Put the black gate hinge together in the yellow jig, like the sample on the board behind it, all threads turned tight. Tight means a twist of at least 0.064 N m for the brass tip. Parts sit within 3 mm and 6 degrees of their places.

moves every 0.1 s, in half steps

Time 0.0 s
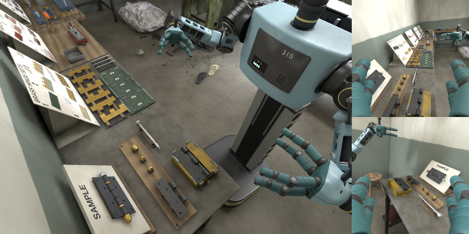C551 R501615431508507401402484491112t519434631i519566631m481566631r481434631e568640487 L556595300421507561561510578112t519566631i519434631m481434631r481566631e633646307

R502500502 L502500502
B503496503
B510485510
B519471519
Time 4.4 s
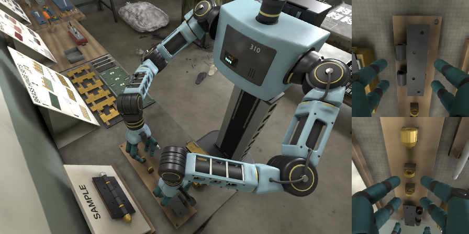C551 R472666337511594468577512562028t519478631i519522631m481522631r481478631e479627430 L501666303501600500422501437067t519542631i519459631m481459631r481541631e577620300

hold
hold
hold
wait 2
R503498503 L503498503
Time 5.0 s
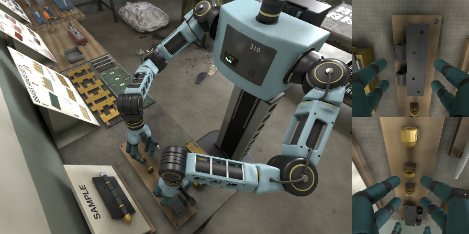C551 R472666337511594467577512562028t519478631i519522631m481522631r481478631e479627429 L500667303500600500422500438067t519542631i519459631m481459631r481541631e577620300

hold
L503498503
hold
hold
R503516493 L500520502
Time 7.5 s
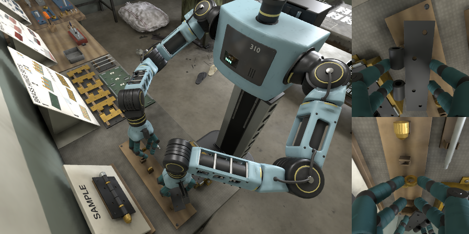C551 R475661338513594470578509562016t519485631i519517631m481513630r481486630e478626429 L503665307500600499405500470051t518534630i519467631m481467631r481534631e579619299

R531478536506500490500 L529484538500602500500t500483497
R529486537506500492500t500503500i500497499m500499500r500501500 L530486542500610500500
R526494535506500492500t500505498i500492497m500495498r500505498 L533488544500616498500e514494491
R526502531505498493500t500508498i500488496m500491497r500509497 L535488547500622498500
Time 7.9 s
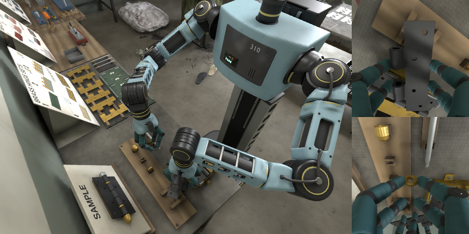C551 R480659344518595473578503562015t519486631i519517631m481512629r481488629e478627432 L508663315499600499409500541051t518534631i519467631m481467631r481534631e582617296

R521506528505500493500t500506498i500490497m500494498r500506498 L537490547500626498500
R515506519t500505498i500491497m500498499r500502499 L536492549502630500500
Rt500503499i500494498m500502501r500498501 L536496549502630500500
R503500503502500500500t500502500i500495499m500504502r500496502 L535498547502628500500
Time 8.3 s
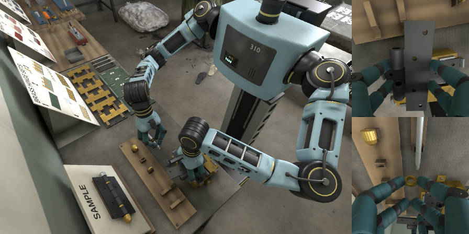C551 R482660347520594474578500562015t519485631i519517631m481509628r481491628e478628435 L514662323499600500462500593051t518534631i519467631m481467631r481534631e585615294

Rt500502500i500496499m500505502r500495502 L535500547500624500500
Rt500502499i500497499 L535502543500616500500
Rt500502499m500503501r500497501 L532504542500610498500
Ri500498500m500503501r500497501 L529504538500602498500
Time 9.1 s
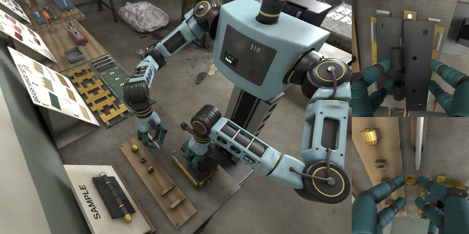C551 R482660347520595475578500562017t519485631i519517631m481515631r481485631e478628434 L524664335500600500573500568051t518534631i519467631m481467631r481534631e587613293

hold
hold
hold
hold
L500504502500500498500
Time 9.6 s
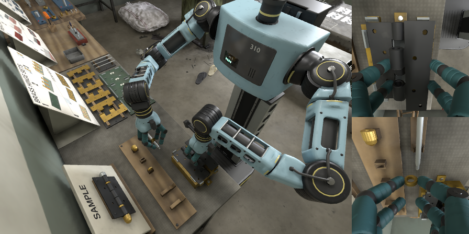C551 R482660347520595475578500562017t519485631i519517631m481516631r481484631e478628434 L524665336500600501578500562051t518534631i519467631m481467631r481534631e587612293

Ri500497499 L500510500502500498500
Rm500499500r500501500 L500516500
L502518500
L502516502
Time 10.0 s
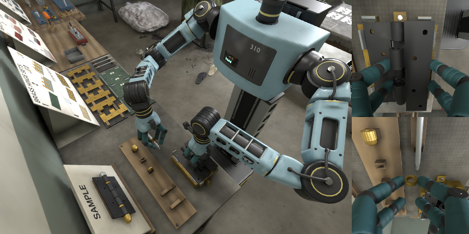C551 R482660347520595475578500562016t519485631i519517631m481515631r481485631e478628434 L524667336501600502578498562051t518534631i519467631m481467631r481534631e587613293

L502514502t500486498i500521496m500520496r500479496
Rm500501500r500499500 Lt500495499i500507499m500507499r500493499
Ri500498500 Lt500501500i500499500m500499500r500501500
Lt500503500i500497500m500497500r500503500
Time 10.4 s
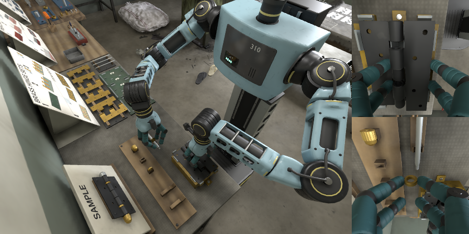C551 R482660347520595475578500562017t519485631i519517631m481515631r481485631e478628434 L524669336501600501578499562054t518535631i519466631m481466631r481536631e587614293

Lt500505500i500495500m500495500r500504500
Lt500504500i500494500m500493500r500504500
Ri500498499 Li500493500m500492500r500503500
Lt500501500i500494500r500501500
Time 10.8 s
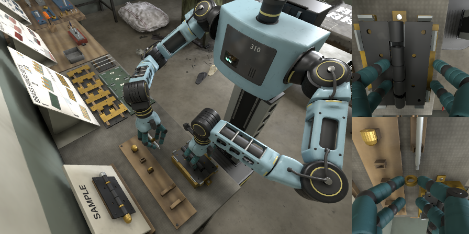C551 R482660347520595475578500562017t519485631i519517631m481516631r481484631e478628434 L524669336501600501578499562062t518540631i519462631m481462631r481540631e587614293

Li500495500m500494500
Li500496500
Ri500497499 Lm500497501
Rm500499500r500501500
Li500499501
Rt500502499 Li500502501m500499501
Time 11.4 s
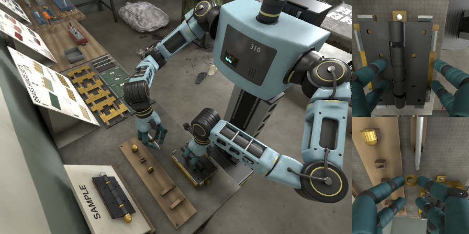C551 R482660347520595475578500562017t519485631i519517631m481515631r481485631e478628434 L524669336501600501578499562067t518540631i519457631m481458631r481540631e587614293

Li500503500
L500496502m500500501
Rt500501500 L502486502
Rt500502500i500496499m500499500r500501500 L502468502
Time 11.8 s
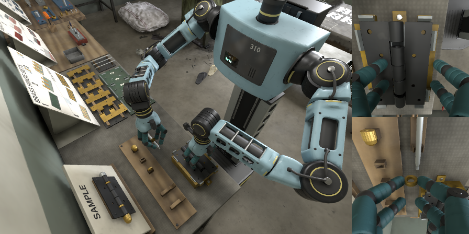C551 R482660347520595475578500562016t519485631i519517631m481515631r481485631e478628434 L524668336501600501578499562065t518540631i519459631m481458632r481540631e587614293

R502498502m500499499r500501499 L502450502m500501499
R514498499 L510446490500502502500t500488500i500512500m500509499r500488500
R534498494i500497499 L523454466504502507500m500510499
R557498487m500501500r500499500 L538466440506502515500t500488500i500512500m500511500r500488500
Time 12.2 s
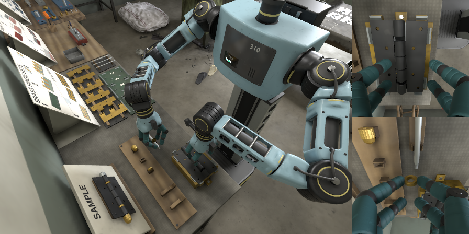C551 R484660347520595475578500562016t519485632i519517631m481514630r481486630e478628434 L525660334499600502579499562048t518532631i519467631m481464631r481533631e589610291

R574500483m500501501r500499501 L550474423508502519500t500495500i500510500m500512500
R586502480i500498500 L560478411509502523500t500496500i500505500m500510500r500495500
R592504479498498500500m500501501r500499501 L564482403510502524500t500496500i500505500m500505500r500495500
R594506479t500501499 L564486401510502526500t500498500i500504499m500504499r500495499
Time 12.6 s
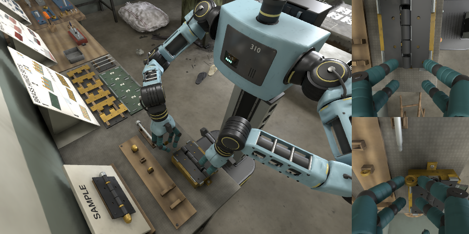C551 R497660344520595475578500562016t519485631i519518631m481515631r481485631e481631430 L534656320486599507579506561033t518525631i519475631m481475631r481525631e613604288

R592506479e531520466 L562492404510502524500t500490497i500516495m500515495r500484495
R584508481 L557498409509500523500t500497500i500506499m500506499r500494499
R576510485500500498500t500501500 L551502419507500521500t500491498i500513496m500514496r500487496
R557510489 L539504438504500516500t500504501i500493502m500494502r500507502
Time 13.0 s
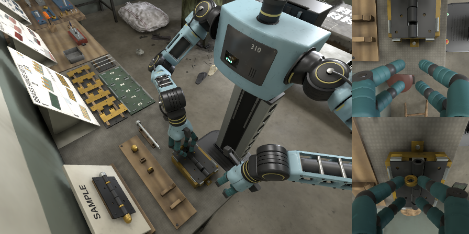C551 R512661340520595475578500563017t519485631i519517632m481515631r481485631e486634425 L544656305473595513578514561016t518518630i519486629m481485629r481515629e635594293

Rt500502500i500497499 L523502466502500510500t500504501
L509500488i500490503
Ri500498499
hold
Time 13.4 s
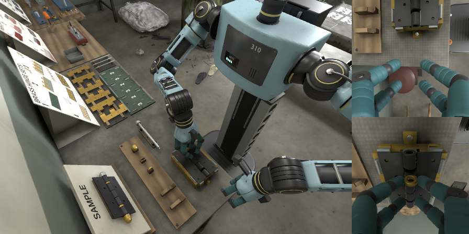C551 R516662339521594474578500563016t519485631i519517631m481515631r481485631e488635424 L547656300469594514577517561027t518522631i519478631m481479631r481522631e640591295

hold
R502498502
hold
Rt500501500
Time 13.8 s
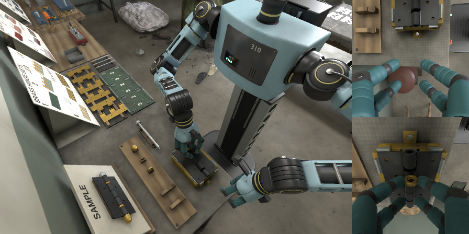C551 R516662339521594474578500563017t519485631i519518631m481515631r481485631e488635424 L547656300469594514577517561028t518522631i519478631m481478631r481522631e640591295

L499500506
hold
Rt500501499
hold
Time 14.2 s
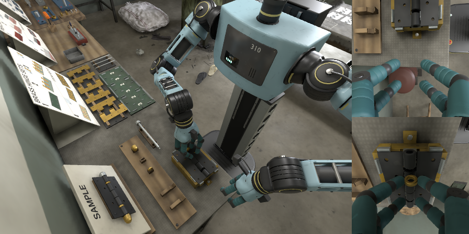C551 R516662339521594474578500563017t519485631i519517631m481515631r481485631e488635424 L547656300469594514577517561028t518522631i519478631m481478631r481522631e639591295

hold
hold
R498506502500500502500
R497512503503500503500t500502500i500497499
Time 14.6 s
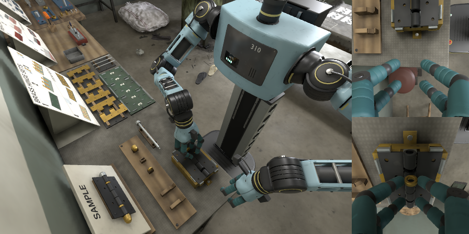C551 R516662339521594475578500563017t519485631i519517631m481515631r481485631e488635424 L547656300469594514577517561028t518522631i519478631m481478631r481522631e639591295

R497518503m500499500r500501500
R498518502
R499518504
R501514504i500498500
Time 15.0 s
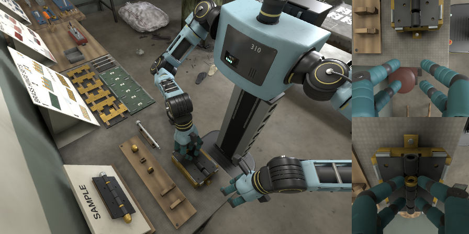C551 R515666339519595476578500563016t519485632i519517631m481514631r481485631e488635424 L547656300469594514577517561028t518522631i519478631m481478631r481522631e639591295

R501510504t500501500i500499500
R500504502t500499500i500501500m500502500r500498500
Rt500496500i500503500m500504500r500496500
Rt500494500i500505500m500506500r500494500
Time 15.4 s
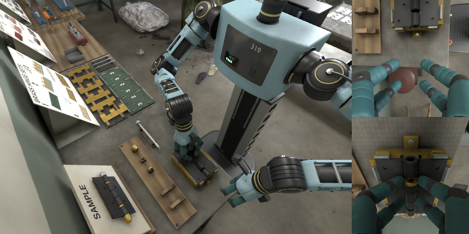C551 R515667339519595476578500563018t519484631i519518631m481516631r481484631e488635424 L547656300469594514577517561028t518522631i519478631m481478631r481522631e639591295

Rt500492500i500507500m500506500r500494500
Ri500507500
Rt500495499i500506499
hold
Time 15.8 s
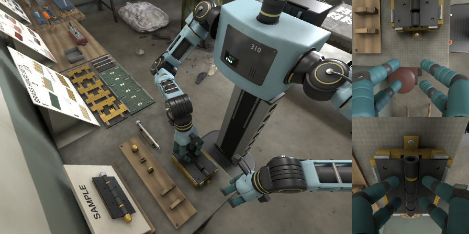C551 R515667339519595476578500563034t519476631i519526631m481522631r481478631e488635424 L547656300469594514577517561028t518522631i519478631m481478631r481522631e639591295

Rt500500499i500502500
Rt500502500i500497500
Rt500503501i500496501
Ri500495501
hold
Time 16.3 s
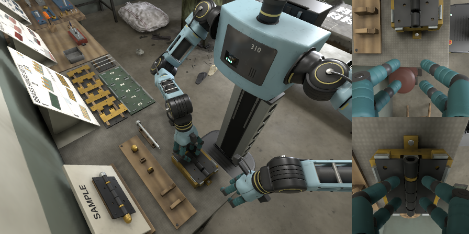C551 R515667339519595476578500563031t519477631i519524631m481522631r481478631e488635424 L547656300469594514577517561028t518522631i519478631m481478631r481522631e639591295

Ri500497500
R500492502
R500476502
R485466497498500500500
R456464487497500503500i500501500
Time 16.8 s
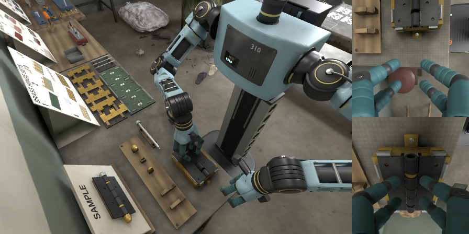C551 R515664339519595476578500563027t519478631i519521631m481522631r481478631e488635424 L547656300469594514577517561028t518522631i519478631m481478631r481522631e639591295

R425472476493502506500
R401482469493502506500
R385494465492502508500
R379510464492500508500
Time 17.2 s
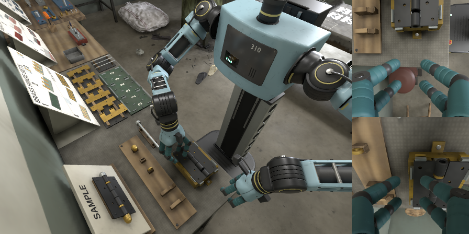C551 R500661333516595472578504562028t519478631i519522631m481522631r481478631e484630422 L547656300469594514577517561028t518522631i519478631m481478631r481522631e639591295

R383522463490500509500
R394534467492500508500
R420532475494500508500
R454520488
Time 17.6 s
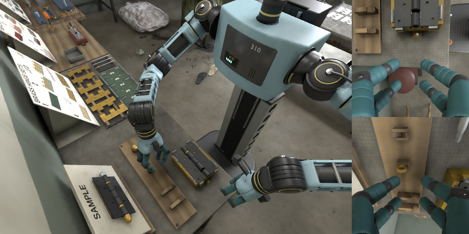C551 R482665327513594469578510562028t519478631i519522631m481522631r481478631e482626420 L547656300469594514577517561028t518522631i519478631m481478631r481522631e639591295

hold
hold
R501500504498502502500
R500500502
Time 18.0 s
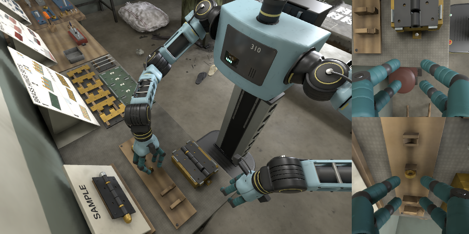C551 R480666326512594468578512562028t519478631i519522631m481522631r481478631e482626420 L547656300469594514577517561028t518522631i519478631m481478631r481522631e640591295

hold
R500502502
R503516495
R506532490
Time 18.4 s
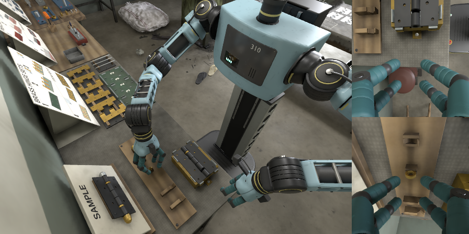C551 R480667326511594467578512561028t519478631i519522631m481522631r481478631e483626419 L547656300469594514577517561028t518522631i519478631m481478631r481522631e639591295

R506540488500498500500
R506534490
R503520495
R502508500
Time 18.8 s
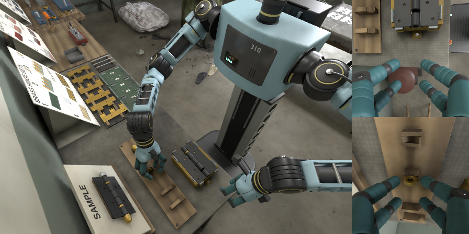C551 R480673324512594468577512562028t519478631i519522631m481522631r481478631e485627418 L547656300469594514577517561028t518522631i519478631m481478631r481522631e639591295

R500502502498500500500
Rt500506500i500494500m500495500r500505500
hold
R500498502i500494500m500495500r500505500
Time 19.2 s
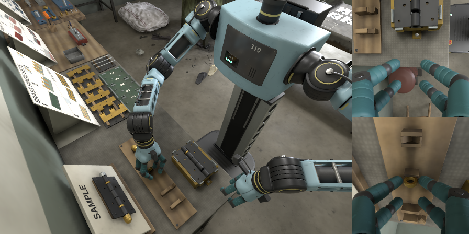C551 R480674324511594467577512562020t519482631i519519631m481519631r481481631e485627418 L547656300469594514577517561028t518522631i519478631m481478631r481522631e639591295

Rt500503499i500495499m500496499r500504499
R500496502t500506497i500489496m500491497r500509497
R500490502t500501500i500497499m500499500r500501500
R500478502
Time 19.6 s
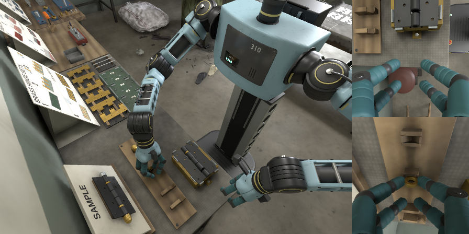C551 R480673324511594467577512562016t519485630i519517631m481513630r481487630e485627418 L547656300469594514577517561028t518522631i519478631m481478631r481522631e639591295

R500462502t500499501
R505448503i500497500
R531450501502500498500
R563458498503500497500
